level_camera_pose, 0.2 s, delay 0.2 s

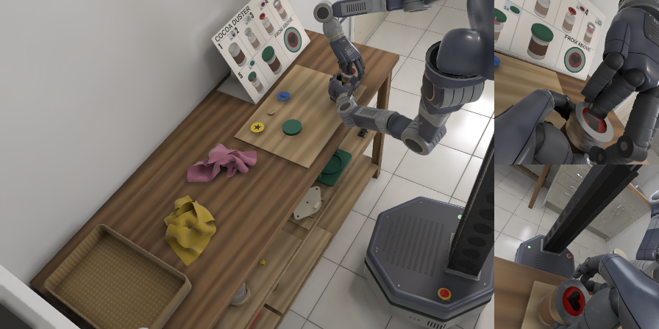R 203 1152 1312, 0 100 0, 61 0 -79, 73, tips 15 2 124, 24 90 125, 6 91 125, -10 40 66, -21 39 60. L 199 1193 1311, 56 35 75, 80 0 -60, 49, tips 15 -15 124, 23 -78 125, 6 -79 126, -10 -43 56, -22 -41 51. Base. Camera 2053, -12 77 62, 99 15 0
R551788578500600500561500421073t500500500i500500500m500500500r500500500l500500500 L550798578556535575580500440049t500500500i500500500m500500500r500500500l500500500 B500500500

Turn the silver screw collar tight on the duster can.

R551788578500600500575500434073t500501500i500501500m500499500r500500499 L550798578556535575580500440034t502469493i499517497m500516496
